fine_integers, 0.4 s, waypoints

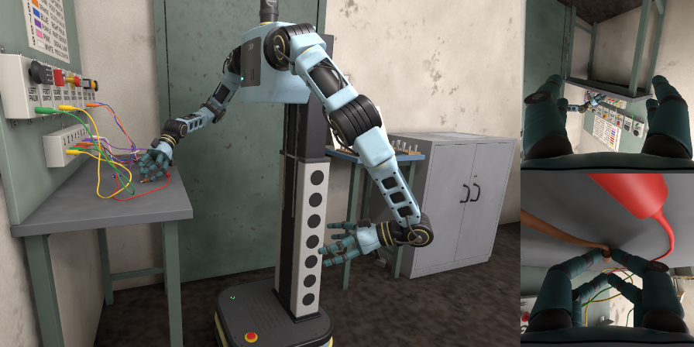R 460 -70 846, 53 53 -66, -71 70 0, 9, tips 18 -13 129, 19 12 129, -19 6 127, -19 -5 127. L 3 365 724, 64 -67 -39, 68 72 -12, 112, tips 19 66 131, 19 -66 131, -19 -66 131, -19 66 131. Base. Camera 467 991 1101, -36 -90 -24, -93 37 2
45969,-6959,84597,-8971,21466,4033,861,1830,-1270,12922,1857,1210,12897,-1857,588,12692,-1857,-519,12703,256,36548,72398,6667,19083,-6086,11170,1857,6604,13107,1857,-6609,13104,-1857,-6609,13104,-1857,6606,13105,0,0,0

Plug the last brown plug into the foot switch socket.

45816,-6952,83613,-8986,21499,4040,0,1816,502,12134,1857,-1306,11583,-1857,-1279,11634,-1857,1372,11610,214,36535,72392,6672,19091,-6078,11170,1857,6611,13104,1857,-6607,13105,-1857,-6607,13105,-1857,6615,13101,2,-2,5
